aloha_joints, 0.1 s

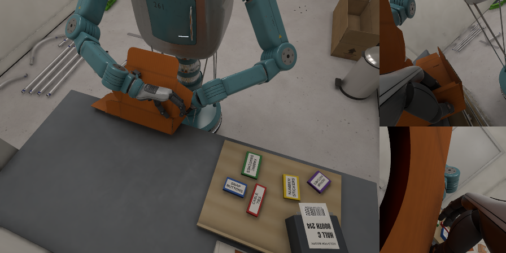R joints 63 12 -70 79 100 -40 -59, 469 137 892, 7 48 -87, -10 87 47, 46, tips 9 14 124, 22 77 126, 4 74 125. L joints 30 41 -41 106 77 -68 -52, 391 132 789, -1 -9 -100, -3 100 -9, 4, tips 18 -37 124, 20 -54 124, 5 -56 123. Torso joints 287. Base. Camera 855 351 1499, -49 -20 -85, -34 94 -3
[0.526, 0.707, -0.711, 1.849, 1.347, -1.179, -0.910, 0.04, 0.018, -0.037, 0.124, 0.020, -0.054, 0.124, 0.005, -0.056, 0.123, 1.093, 0.209, -1.227, 1.377, 1.741, -0.701, -1.026, 0.48, 0.009, 0.014, 0.124, 0.022, 0.077, 0.126, 0.004, 0.074, 0.125, 0.287, 0.000, 0.000, 0.000]

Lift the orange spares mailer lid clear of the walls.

[0.551, 0.699, -0.709, 1.858, 1.344, -1.190, -0.887, 0.00, 0.021, -0.074, 0.103, 0.020, -0.035, 0.114, 0.005, -0.049, 0.120, 1.056, 0.208, -1.226, 1.380, 1.740, -0.667, -1.044, 0.33, 0.023, 0.024, 0.124, 0.022, 0.075, 0.126, 0.004, 0.074, 0.125, 0.287, 0.000, 0.000, 0.000]
